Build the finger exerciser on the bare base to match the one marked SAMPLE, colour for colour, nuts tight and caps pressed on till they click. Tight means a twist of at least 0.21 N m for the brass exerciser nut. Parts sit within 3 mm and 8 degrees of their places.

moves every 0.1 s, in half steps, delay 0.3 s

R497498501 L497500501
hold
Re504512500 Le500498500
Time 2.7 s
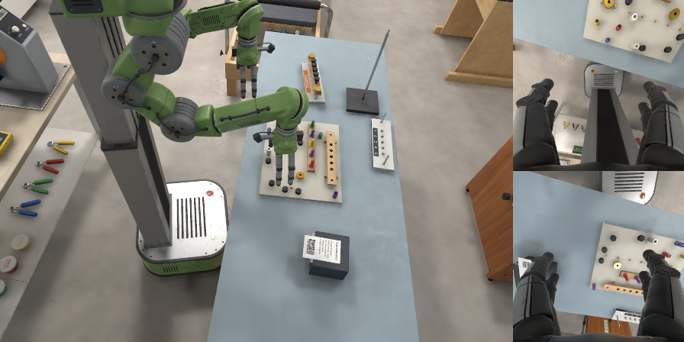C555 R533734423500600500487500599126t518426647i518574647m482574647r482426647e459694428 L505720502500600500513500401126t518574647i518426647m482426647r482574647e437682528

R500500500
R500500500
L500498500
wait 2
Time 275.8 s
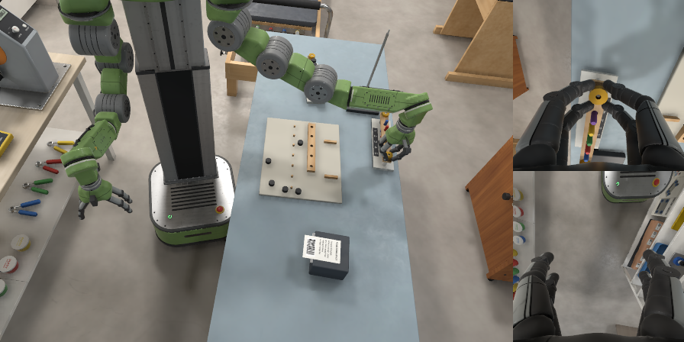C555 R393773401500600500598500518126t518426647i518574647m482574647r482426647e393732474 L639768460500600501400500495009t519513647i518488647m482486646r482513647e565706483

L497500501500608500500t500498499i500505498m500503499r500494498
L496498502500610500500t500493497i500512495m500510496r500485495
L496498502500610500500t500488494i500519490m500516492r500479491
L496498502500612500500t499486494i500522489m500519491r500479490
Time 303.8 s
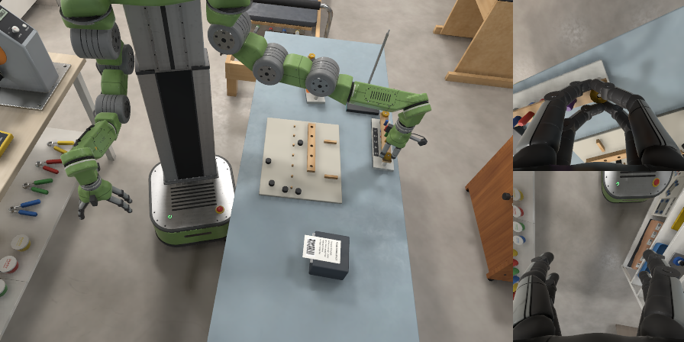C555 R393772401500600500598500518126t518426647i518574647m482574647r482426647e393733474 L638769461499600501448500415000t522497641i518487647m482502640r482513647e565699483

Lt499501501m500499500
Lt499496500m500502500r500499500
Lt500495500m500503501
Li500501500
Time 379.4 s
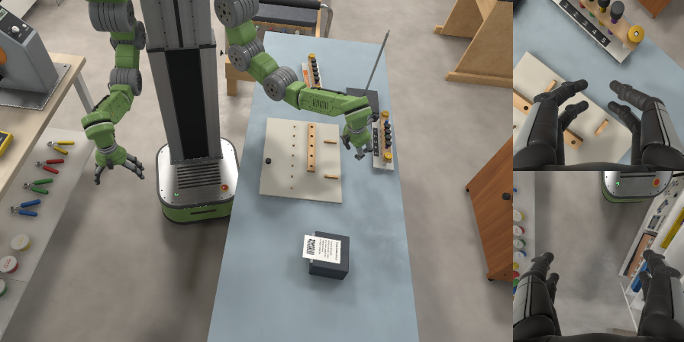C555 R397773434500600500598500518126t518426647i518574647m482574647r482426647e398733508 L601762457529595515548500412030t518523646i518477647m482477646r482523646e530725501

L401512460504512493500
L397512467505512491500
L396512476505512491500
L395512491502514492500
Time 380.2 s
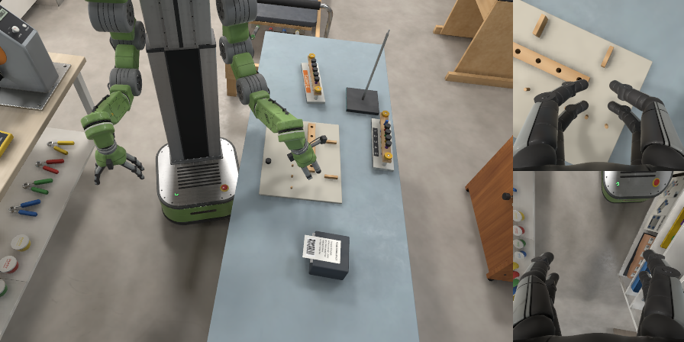C555 R397773434500600500598500518126t518426647i518574647m482574647r482426647e398733508 L558768443542590511527499404030t518523646i518477647m482477646r482523646e506734507

L430512571499510513500
L446510564500508512500
L464508548501504507500
L483504527
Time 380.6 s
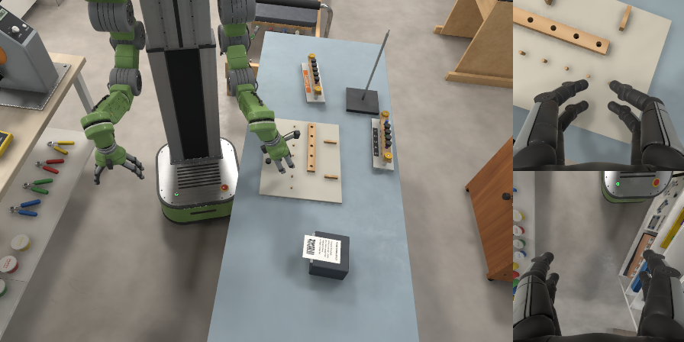C555 R397773434500600500598500518126t518426647i518574647m482574647r482426647e398733508 L538770454538592506519499402030t518523646i518477647m482477646r482523646e498737524

L495502509
hold
hold
hold
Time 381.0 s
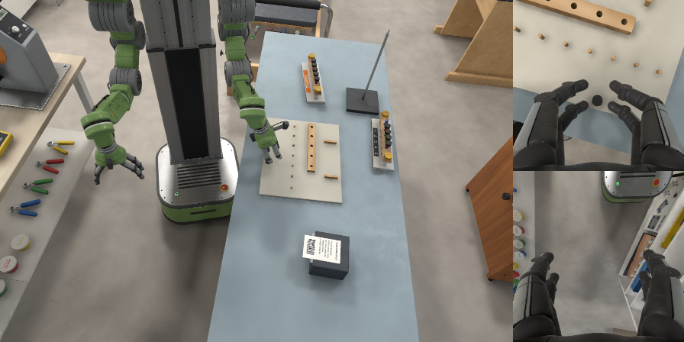C555 R397773434500600500598500518126t518426647i518574647m482574647r482426647e398733508 L532772462535594505516499401030t518523646i518477647m482477646r482523646e497738531

hold
hold
hold
hold
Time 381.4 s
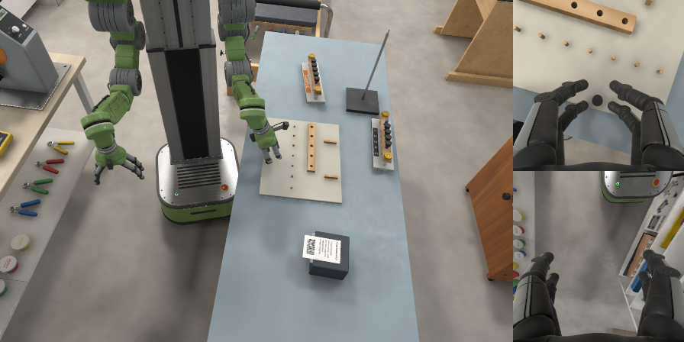C555 R397773434500600500598500518126t518426647i518574647m482574647r482426647e398733508 L532772462534594505516500401030t518523646i518477647m482477646r482523646e497738531

hold
hold
L501502503
hold
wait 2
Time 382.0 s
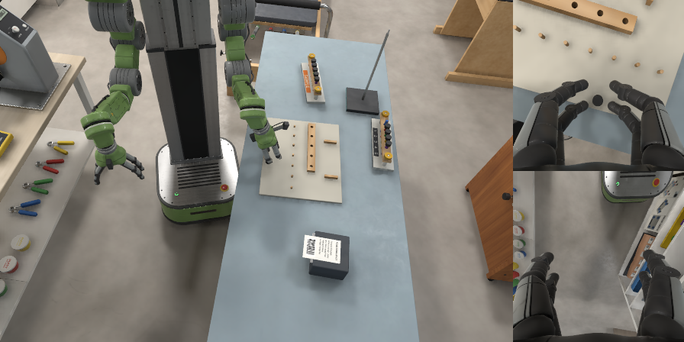C555 R397773434500600500598500518126t518426647i518574647m482574647r482426647e398733508 L532772462534594505516500401030t518523646i518477647m482477646r482523646e497738530

L499516502
Re500498500 L499534502e501526503
L499534502499502502500
L501526503
L501514503500500500500
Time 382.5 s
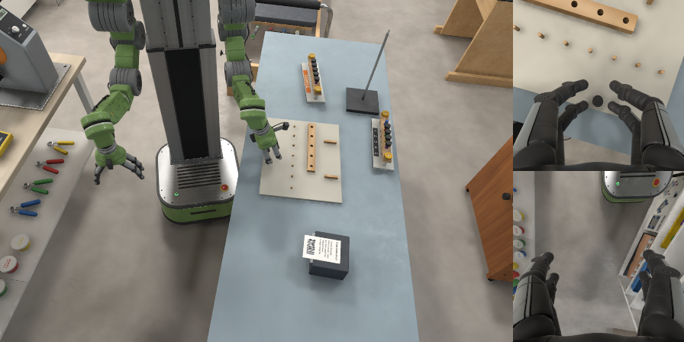C555 R397773434500600500598500518126t518426647i518574647m482574647r482426647e398733508 L532774462534594505516500401030t518523646i518477647m482477646r482523646e497739531

L499504502
hold
Lt500498500i500503500m500502500r500498500
Lt500495500i500505500m500504500r500496500
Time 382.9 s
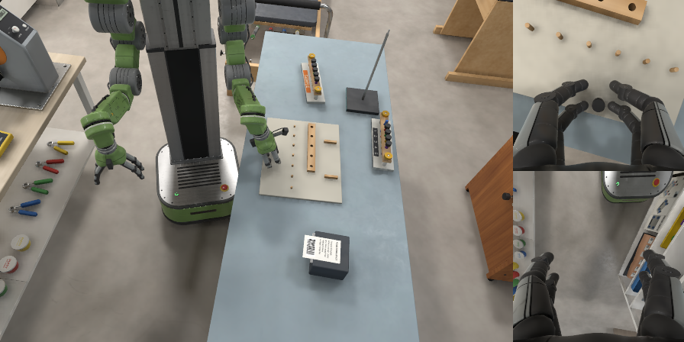C555 R397773434500600500598500518126t518426647i518574647m482574647r482426647e398733508 L532780462534594505516500401030t518523646i518477647m482477646r482523646e496743532

hold
Lt500495500i500505500m500504500r500496500
Lt500495500i500505500m500504500r500496500
Lt500495500i500505500m500504500r500496500
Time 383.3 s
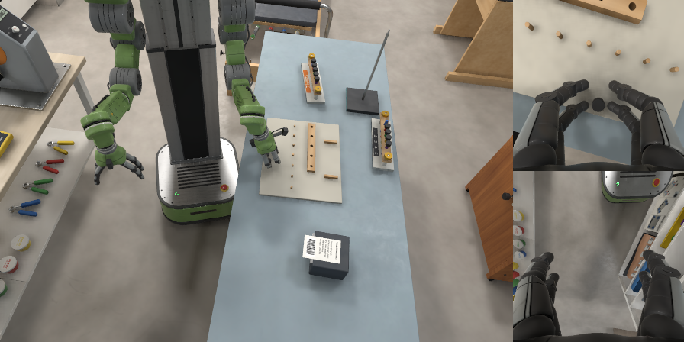C555 R397773434500600500598500518126t518426647i518574647m482574647r482426647e398733508 L532780462534594505516500401026t518521646i518479647m482478646r482522646e496743531

Lt500495500i500505500m500504500r500496500
Lt500495500i500505500m500499500r500501500
Lt500495500i500505500m500499500r500501500
Lt500495500i500505500
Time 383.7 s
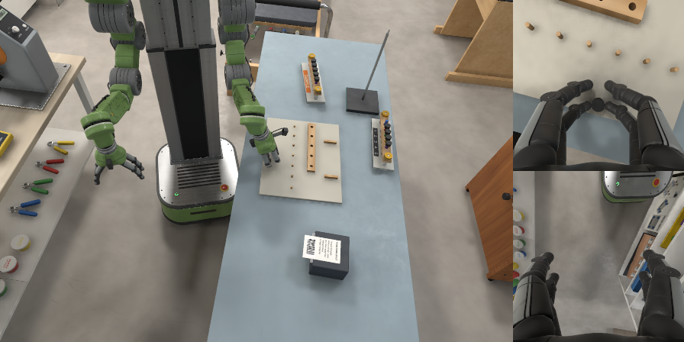C555 R397773434500600500598500518126t518426647i518574647m482574647r482426647e398733508 L532780462534594505516500401013t518514646i518486647m482482646r482518647e496743531

Lt500495500i500505500
Lt500495500i500505500
Lt500498499i500504498m500504499r500495499
Lt500494497i500510495m500512496r500488496
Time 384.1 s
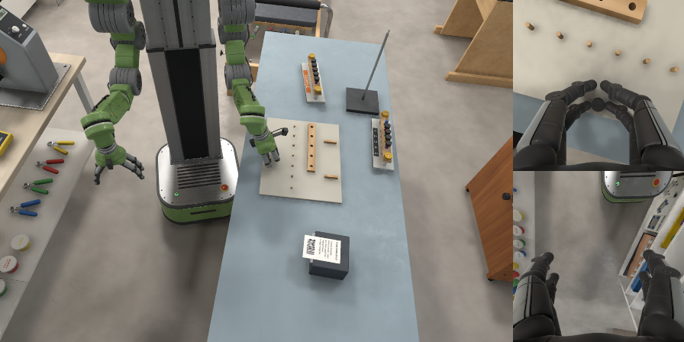C555 R397773434500600500598500518126t518426647i518574647m482574647r482426647e398733508 L532780462534594505516500401002t518509646i518490647m482481647r482519647e496743531

Lt500498500i500503499m500505500r500495500
Lt500497499i500505499m500503499r500497499
Lt500496498i500506498m500504498r500496498
Lt500496498m500504498
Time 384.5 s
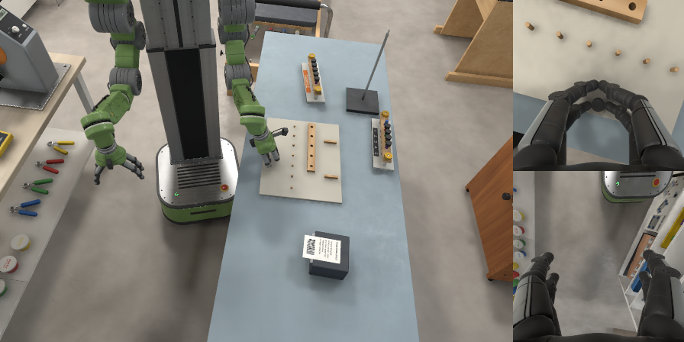C555 R397773434500600500598500518126t518426647i518574647m482574647r482426647e398733508 L532780462534594505516500401000t518506646i518494646m482483646r482517646e496743531

hold
L502494501r500496499
L506470497
L515448490i500505498
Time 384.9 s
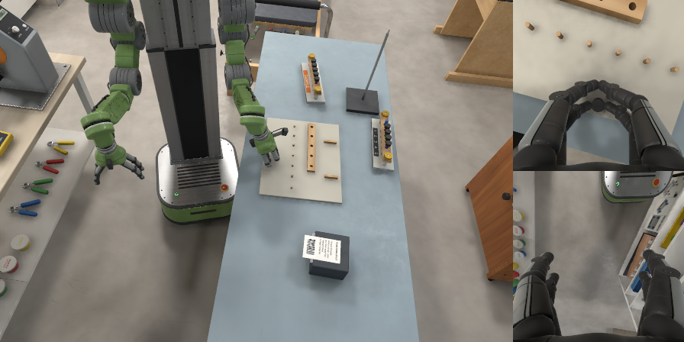C555 R397773434500600500598500518126t518426647i518574647m482574647r482426647e398733508 L532780462534594505516500401000t518506647i518493647m482483646r482517646e496743531

L538450466501498494500t500497499
L564466444502498485500
L577478433503498483500
L581482433503498483500t500497498
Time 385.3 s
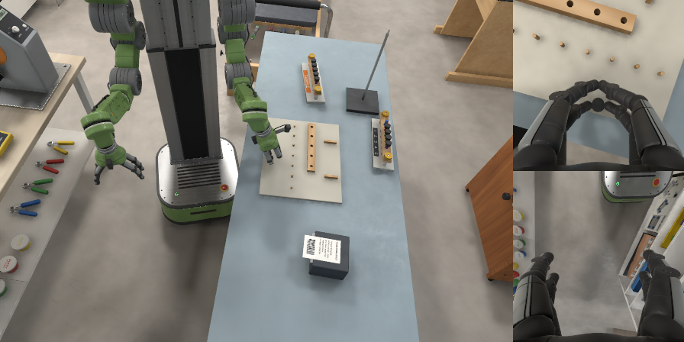C555 R397772434500600500598500518126t518426647i518574647m482574647r482426647e398733508 L536772459535593506516500401000t518506647i518493647m482483646r482517646e498738526

L589482445501498482500
L597482463501496482500i500504498
L601482488499490493500
L604482511496482502500
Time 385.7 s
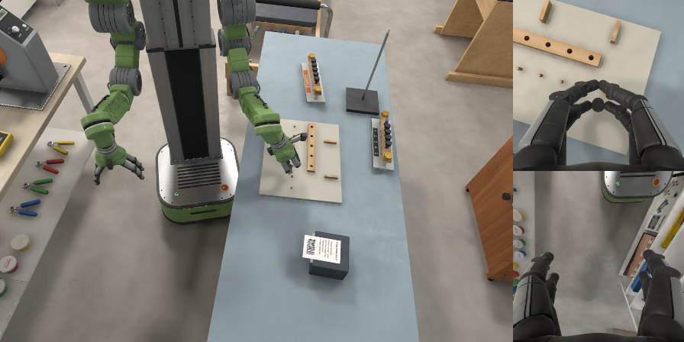C555 R397773434500600500598500518126t518426647i518574647m482574647r482426647e398733508 L551768446545589509518501402000t518506647i518494647m482483646r482517646e502736513

L604482531495480509500
L600486547495482509500
L595486556495482509500t500498499
L594486558495482509500
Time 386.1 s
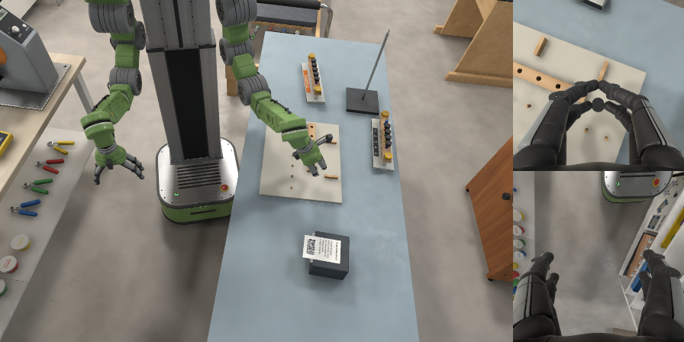C555 R397773434500600500598500518126t518426647i518574647m482574647r482426647e398733508 L573764444546588514527501404000t518506646i518493647m482483646r482517646e511733503

L593486559494478510500
L593488559494476510500
L593488559491474511500
L592490561490472513500
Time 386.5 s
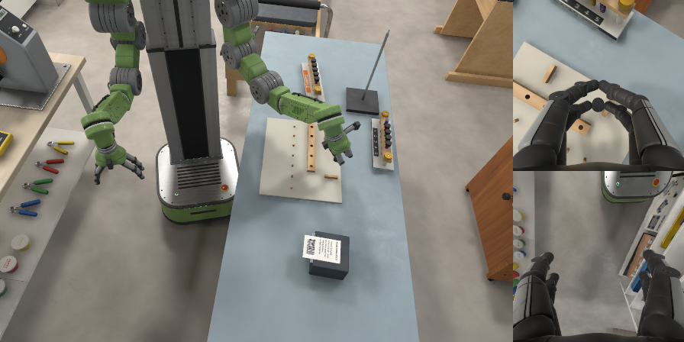C555 R397773434500600500598500518126t518426647i518574647m482574647r482426647e398733508 L596762457535592517543501410000t518506646i518494646m482483646r482517646e527727503

L591488563490470513500
L589488562490470510500
L584488563488472509500
L580490566488472509500
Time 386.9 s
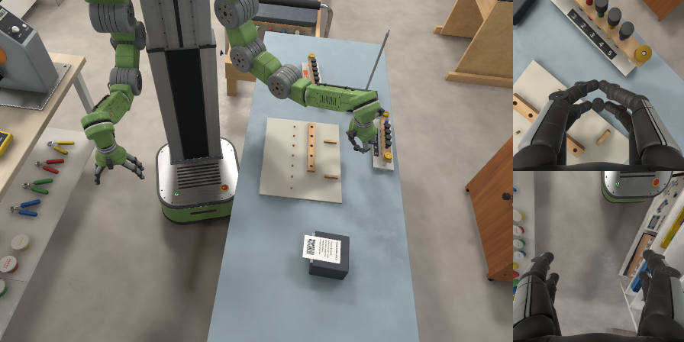C555 R397773434500600500598500518126t518426647i518574647m482574647r482426647e398733508 L616760470522596518561501421000t518506646i518494646m482483646r482517646e543720504

L573490574496480502500
L568492580505488491500
L558494584512494486500
L550494586515498486500
